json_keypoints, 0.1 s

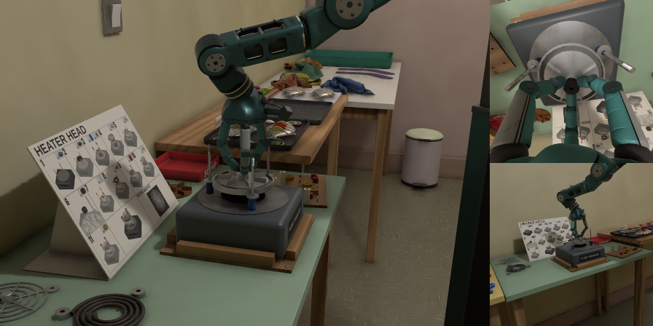R 499 -218 162, 0 0 -100, 100 6 0, 21, tips 0 -19 152, 16 9 152, -17 10 152. Base. Camera 1060 747 517, -48 -82 -30, -87 50 1
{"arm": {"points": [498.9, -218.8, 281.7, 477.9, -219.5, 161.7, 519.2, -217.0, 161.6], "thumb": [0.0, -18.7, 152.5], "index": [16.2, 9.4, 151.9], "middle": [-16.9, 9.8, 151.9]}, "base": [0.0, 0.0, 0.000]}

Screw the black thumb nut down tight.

{"arm": {"points": [499.0, -218.8, 282.5, 485.4, -219.0, 162.5, 512.0, -217.5, 162.4], "thumb": [0.0, -11.4, 149.5], "index": [7.8, 3.9, 147.4], "middle": [-8.2, 4.4, 147.5]}, "base": [0.2, 0.0, 0.000]}
